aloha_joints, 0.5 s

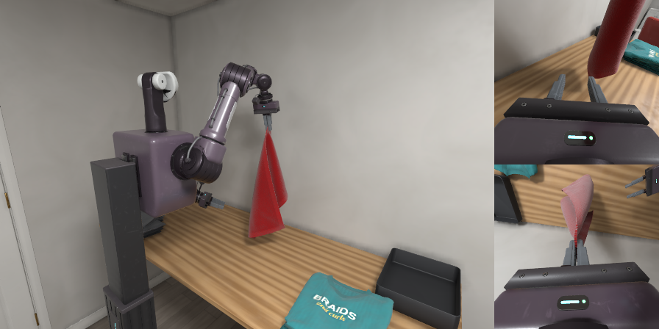R joints 154 4 -139 68 -78 62 121, 555 -121 656, 21 -1 -98, -26 96 -6, 3. L joints 76 65 -132 110 28 4 -116, 480 135 221, 60 -72 -34, -77 -64 0, 44. Torso joints 884. Base. Camera -413 -844 779, 73 64 -24, 66 -75 0
[1.320, 1.141, -2.303, 1.928, 0.495, 0.071, -2.020, 0.40, 2.681, 0.077, -2.421, 1.181, -1.357, 1.079, 2.116, 0.03, 0.884, 0.000, 0.000, 0.000]

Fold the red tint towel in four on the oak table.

[1.320, 1.141, -2.303, 1.928, 0.495, 0.071, -2.020, 0.40, 2.681, 0.072, -2.424, 1.176, -1.361, 1.082, 2.116, 0.00, 0.884, 0.000, 0.000, 0.000]
